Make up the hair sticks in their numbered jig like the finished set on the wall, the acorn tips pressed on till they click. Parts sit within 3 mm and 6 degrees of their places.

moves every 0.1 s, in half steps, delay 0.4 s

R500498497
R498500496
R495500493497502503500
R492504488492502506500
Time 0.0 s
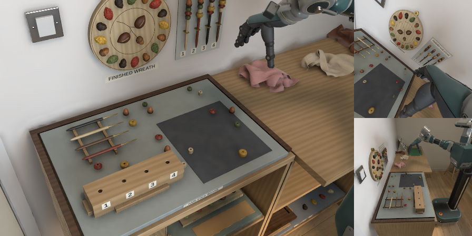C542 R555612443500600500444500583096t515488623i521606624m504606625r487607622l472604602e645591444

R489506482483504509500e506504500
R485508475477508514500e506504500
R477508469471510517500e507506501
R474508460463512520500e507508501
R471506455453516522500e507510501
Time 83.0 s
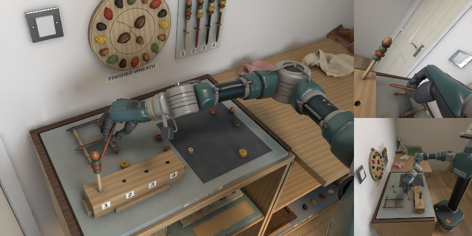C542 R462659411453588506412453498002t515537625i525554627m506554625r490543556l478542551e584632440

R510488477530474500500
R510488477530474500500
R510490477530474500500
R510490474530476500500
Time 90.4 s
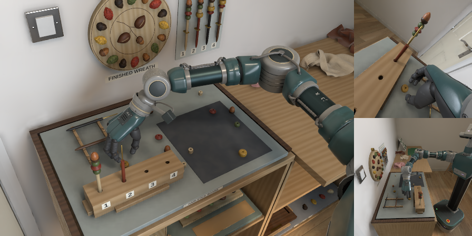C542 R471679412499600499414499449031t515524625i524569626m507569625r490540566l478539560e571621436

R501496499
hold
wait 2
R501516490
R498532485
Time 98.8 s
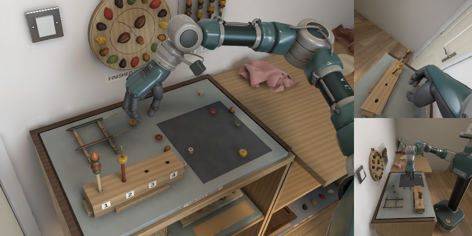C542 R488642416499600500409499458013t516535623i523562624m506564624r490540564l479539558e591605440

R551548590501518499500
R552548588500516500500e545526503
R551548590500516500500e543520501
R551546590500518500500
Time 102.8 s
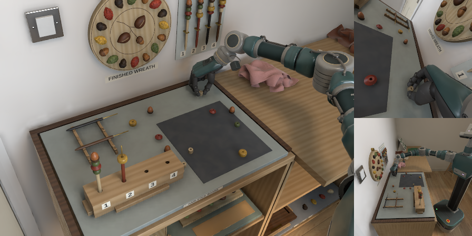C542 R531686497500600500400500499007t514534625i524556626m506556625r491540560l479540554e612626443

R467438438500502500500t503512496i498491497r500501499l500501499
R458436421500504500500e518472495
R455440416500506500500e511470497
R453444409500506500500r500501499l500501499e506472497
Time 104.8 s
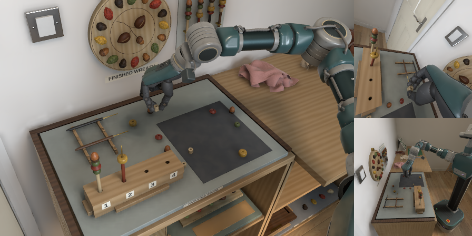C542 R490643420500600500402500520007t515534624i525556626m506556625r489543556l478542551e594599438

R458486419500504500500e437476465
R467490432e449482470
R476494449e462488476
R487498469
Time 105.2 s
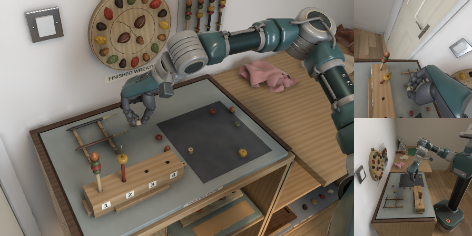C542 R479638401500600500403500524007t515534624i525556626m506556625r489543556l478542551e579592432

Rt504512496m500498499
hold
hold
hold
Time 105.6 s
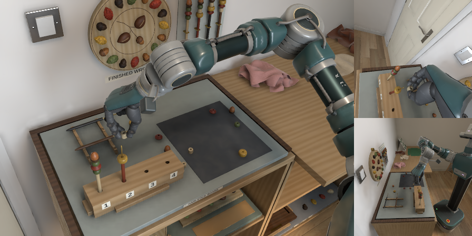C542 R474637391500600500403500525007t515534624i525556626m506556625r489543556l478542551e570589427

R500500497
hold
R500500497
hold
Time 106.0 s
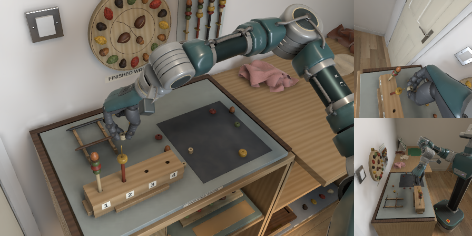C542 R474637391500600500403500525007t515535624i525557626m506556625r489543556l478542551e570589427

hold
R498508490
R498518485
R498520487
R500514494
R503514497
R503516497
R500512497
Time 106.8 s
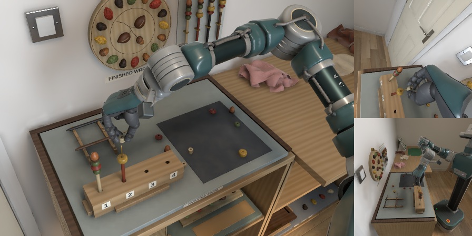C542 R473640389500600500403500525007t515535624i525557626m506556625r489543556l478542551e569590426

R500504497
hold
hold
Ri497489496
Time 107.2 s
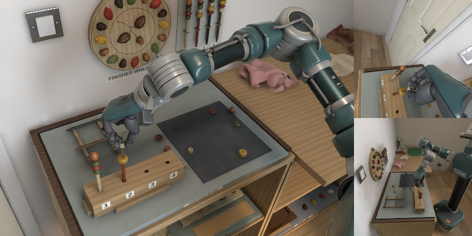C542 R473643389500600500403500525007t515535624i525557626m506556625r489543556l478542551e569591427

R500500497
R501516496
R501532493
R501538493
R501532493t502509497i498492497m500498499
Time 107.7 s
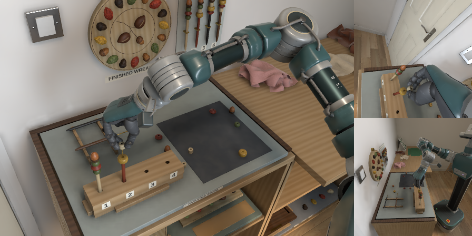C542 R473643389500600500403500525007t515534624i525557626m506556625r489543556l478542551e569591427

R501520496t501503499i499497499m500499500
R501510496t500499500i500501500m500501500
Rt500499500i500502500m500502500e499498499
Rt500498500i500502500m500503500
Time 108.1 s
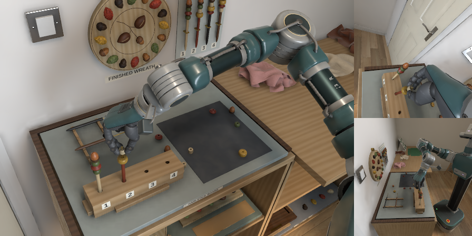C542 R473649389500600500403500525007t515534624i525557626m506556625r489543556l478542551e567594427

Rt500498500i500502500m500503500
Rt500495500i499506499m500506500r500499501l500499501
Rt500497500r500499502l501498504
Rt500499500r500498506l500499503
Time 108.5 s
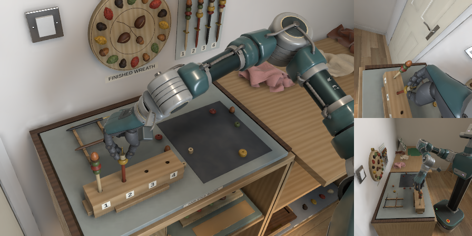C542 R473651388500600500403500525011t515532624i525559626m506557625r489543556l478542551e567594427

Ri500501500r500499504l501498505
Rr501497504l500500503
R500482497i500499500r501498503l500500503
R501454499t500499500i500501500m500501500r500499503l500500502
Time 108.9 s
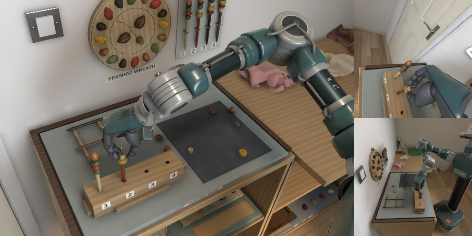C542 R473651388500600500403500525020t515529624i524564625m506563625r490542558l478541553e567594427

R503422500m500502500r500501503l501499503
R507404501e517464491
R528414517t500499500e536470503
R556444540e565488524
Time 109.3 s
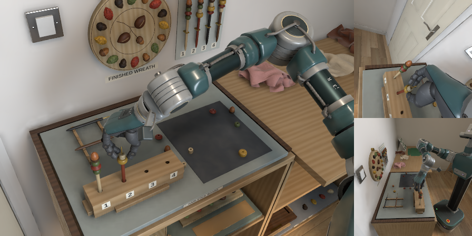C542 R473649388500600500403500525020t515529624i524564625m506564625r490539563l478540557e568593427

R579486561r500500501e587514541
R587520565e593532546
R585542564e593542544
R582550558e592548538
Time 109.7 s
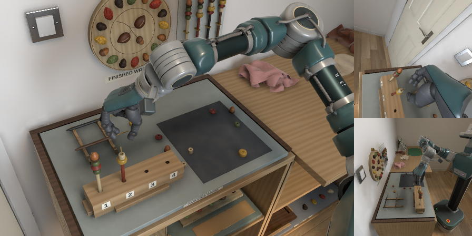C542 R477632391500600500403500525022t515528624i524565625m507565625r490540565l479539559e575587428

R581554557e594552531
R581558560e595556524
R581558560e598556516
R579560558
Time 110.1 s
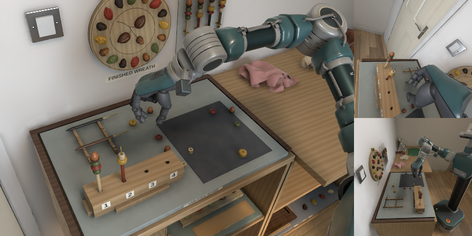C542 R494637405500600500403500525023t515528624i524565625m507565625r490540566l479539560e595595437

R578558557
R579558558
R579558558
R581558560
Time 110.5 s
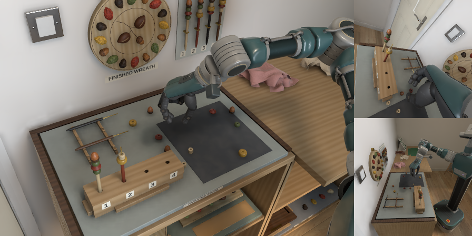C542 R510648417500600500403500525023t515528624i524565625m507565625r490540566l479539560e614606441

R581556560
R581554560
R582552561
R584548562
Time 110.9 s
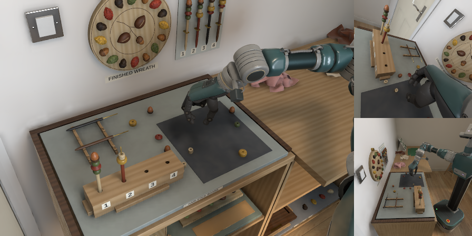C542 R526660430500600500403500525023t515528624i524565625m507565625r490540566l479539560e634619438

R581540560e564544456
R575530554e552538461
R563520546
R554512538
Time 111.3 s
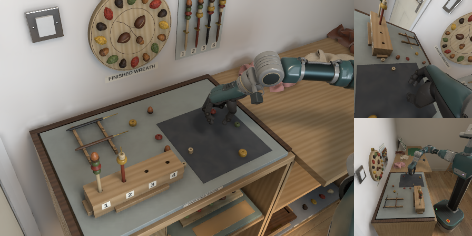C542 R543672443500600500403500525023t515528624i524565625m507565625r490540566l479539560e650628430

R535504524
hold
hold
R499500499
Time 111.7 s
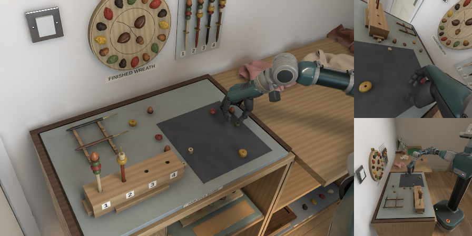C542 R557678454500600500403500525023t515528624i524565625m507565625r490540566l479539560e659634423

hold
hold
R497508494
R490524491
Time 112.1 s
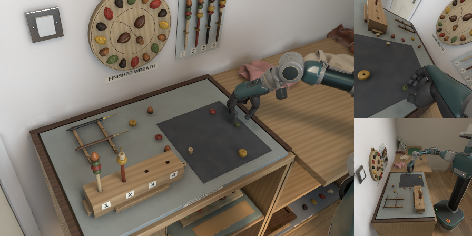C542 R560678457500600500403500525023t515528624i524565625m507565625r490540566l479539560e660635423

R488534492
R491534495i500499500
R497526497t500505500i500495500m500496500
R501516499
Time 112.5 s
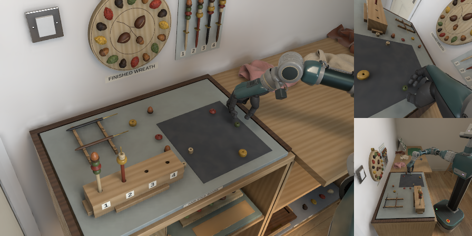C542 R560679457500600500403500525023t515528624i524565625m506565625r490540566l479539560e660634423

R503508497i500494500m500496500
Rt500504500i500494500m500496500
Rt500505500i499498500m500496501
Rt501500500m500496500
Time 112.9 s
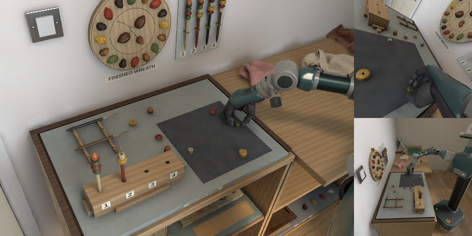C542 R558686456500600500403500525018t515530624i524563626m506564625r490540566l479539560e659633424

Rt501503499i499496499m500500499
Rt501507498i499493498m500498498r500501498l500500499
Rt501512497i499491498m499496498r500500497l500500497
Rt501513496l501500497
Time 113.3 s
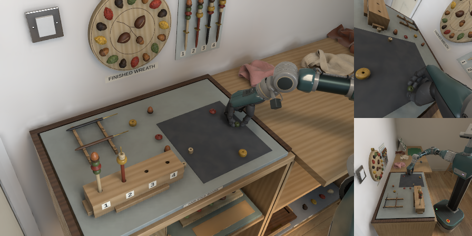C542 R558686456500600500403499525013t515532625i524560626m507560626r490540566l479539560e659633424

Rr500500497
Ri498492497r500500497l501501498
Rm500496498l500500498
R500500497r500500497l500500498
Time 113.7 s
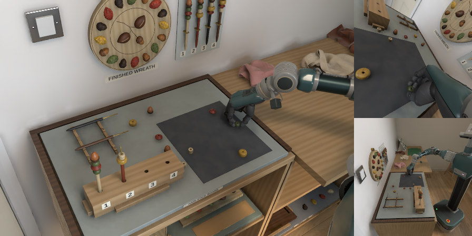C542 R558686456500600500403499525011t515533625i524558626m506559625r490540564l479539558e659633424

R500494497r500500497l500500498
R498480496
R492462490r499501497l500501498
R476446478
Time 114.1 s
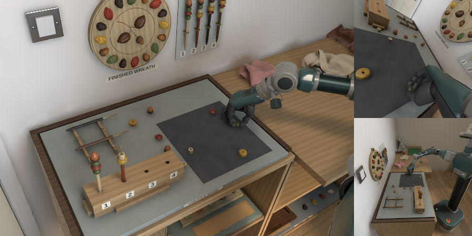C542 R558686456499600500403499525010t514534624i524558626m506559625r491540561l479540555e659633424

R456438463
R437434451r500501499l500501499
R428436443
R425440440
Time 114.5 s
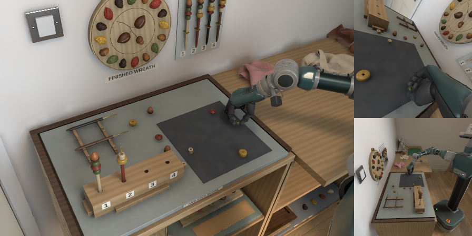C542 R557681455500600500403500525010t514534624i524558626m506559624r490540558l479540553e658633424

R423444439r500502499l500501499
R422448437
R420450436e421448531
R420452436
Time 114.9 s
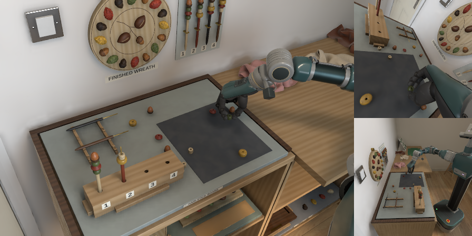C542 R545668445500600500403500525010t514534624i524558626m506559624r490541557l478541552e648627432

R420452436
R419456435499500501500
R417458433
R417460433
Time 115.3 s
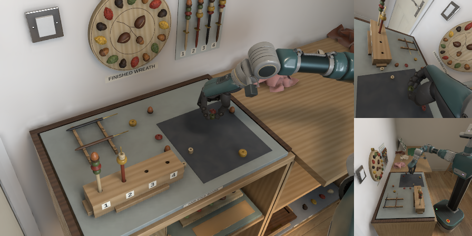C542 R528658433500600500403500525010t514534624i524558626m506559624r490543556l478542551e632616439

R417462433e403446493
R417462433e403446485
R419464432e401452478
R417468430e402460474
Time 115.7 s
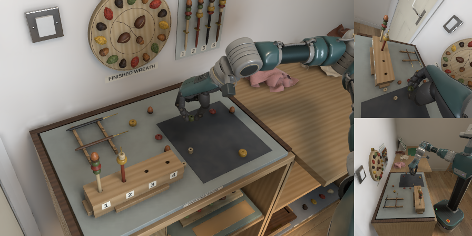C542 R512649420500600500403500525010t514534624i524558626m506559624r490543556l478542551e612606441

R416472432e404462466
R420476436e409472463
R428482440e419480464
R440488451
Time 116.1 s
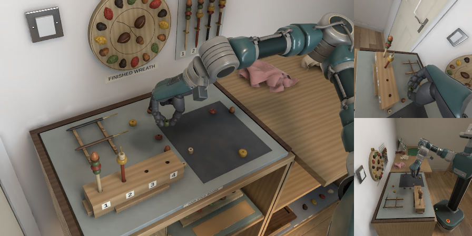C542 R495642406500600500403500525010t514534624i524558626m506559624r490543556l478542551e591595436

R451494458
R470496473
R488498486
R498498496
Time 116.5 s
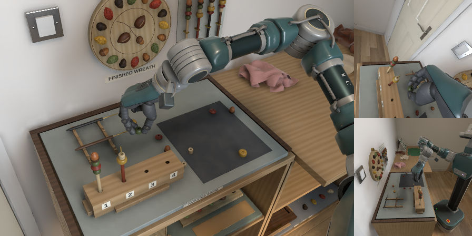C542 R479638394500600500403500525010t514534624i524558626m506559624r490543556l478542551e574590429

hold
hold
R498506493
R496514486
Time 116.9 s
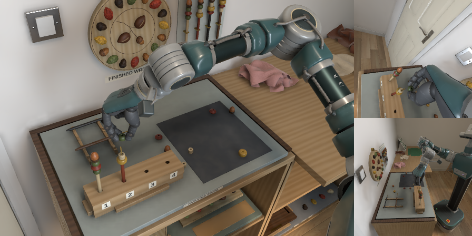C542 R473637390500600500403500525010t514534624i524558626m506559624r490543556l478542551e570589427

R496520486
R498516490
R501514496
R503516497
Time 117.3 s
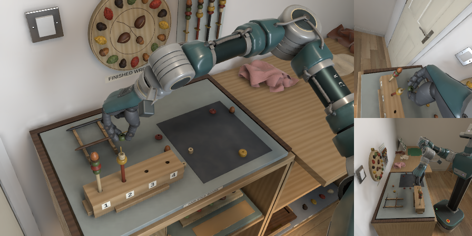C542 R473638389500600500403500525010t514534624i524558626m506559624r490543556l478542551e569590426

R501514499
hold
hold
hold
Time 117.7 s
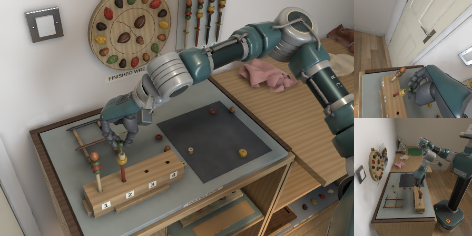C542 R473642388500600500403500525010t514534624i524558626m506559624r490543556l478542551e568591427

R503508497
R503518497
R503522497501500499500
R501518499t502509498i499494498m500497499
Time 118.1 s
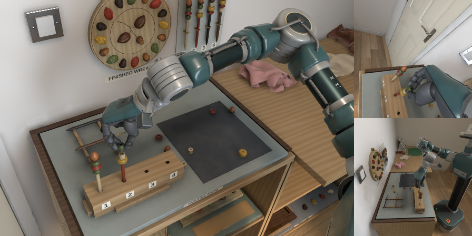C542 R473643388500600500403500525010t514534624i524558626m506559624r490543556l478542551e568592427

R501512496t501503499i500498499m500499499e499500499
Rt500499500i500501500m500501500
Rt500499500i500502500
Rt500498500i499502500m500502500
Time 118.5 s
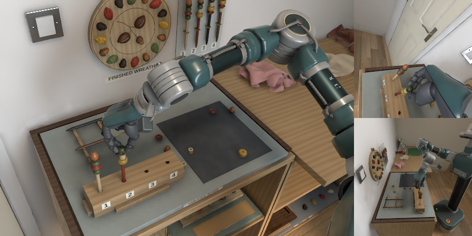C542 R473646388500600500403500525010t514534624i524558626m506559624r490543556l478542551e567593427

Rt500498500i499502500m500503500
Rt500496500i500505500m500505500r500499501l500499501
Rt501497500i500505500r500499502l501498504
Rr500498506l500499503
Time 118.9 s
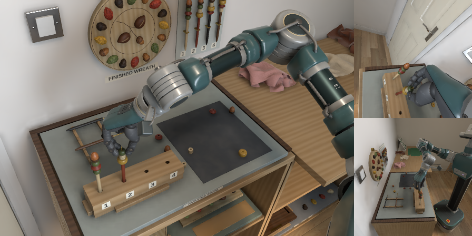C542 R473648388500600500403500525013t514532624i524560626m506560625r490543556l478542551e567593427

Rt501501500i500500499m501500501r500499504l501498505
R501482499t501499500i500501500m501502501r500498504l500500503
R501456499i500501500r500498503l500500503
R505446518i500502500r500499503l500500502
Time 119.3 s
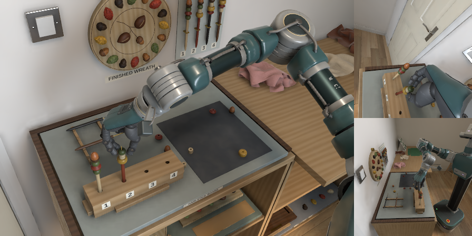C542 R473648388500600500403500525022t514528624i524565626m506565625r490542557l478541553e567593427

R509456549t500499500
R515488581r500500502e542514528
R519522593r500500502l500500501e546528533
R519548595e543538533
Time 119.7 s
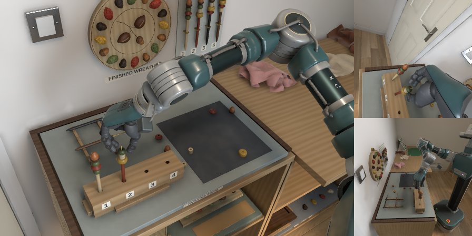C542 R473642388500600500403500525024t515527624i524566626m507566626r490539563l478540557e569591427

R517558594r500501501l501499501e541544532
R519560593l501499501e540542528
R519562593
R519562593
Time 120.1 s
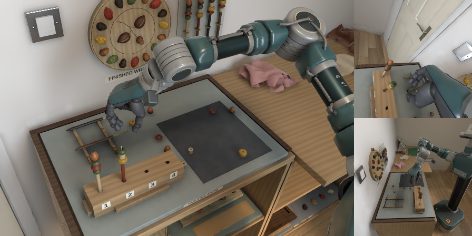C542 R476642405500600500403500525025t515527624i524567625m507567626r490539565l478540558e578595433

R519562593
R520560594
R520558594e522536512
R519554595e516534509
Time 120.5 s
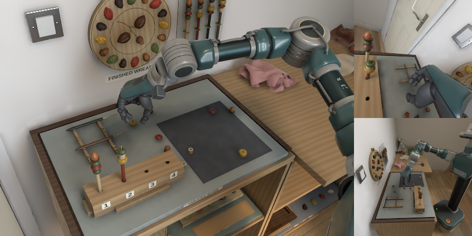C542 R479654424500600500403500525025t515527624i524567625m507567626r490540566l479539559e585604438

R517550597e510532507
R519544593e506532505
R518536587e503528503
R516522574
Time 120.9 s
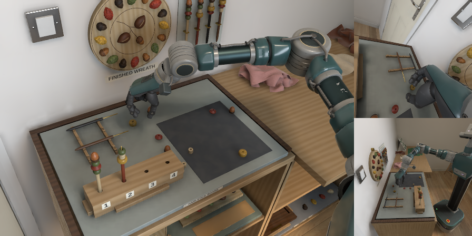C542 R483667444500600500403500525025t515527624i524567625m507567626r490540566l479539559e590612441

R511512559
R507506536
R504500514
hold
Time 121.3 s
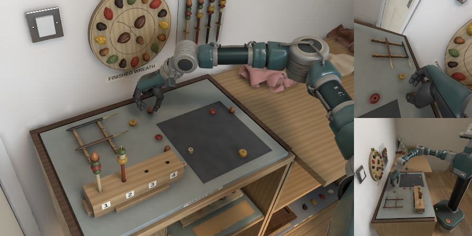C542 R486676464500600500403500525025t515527624i524567625m507567626r490540566l479539559e590617442

hold
hold
hold
R495516493
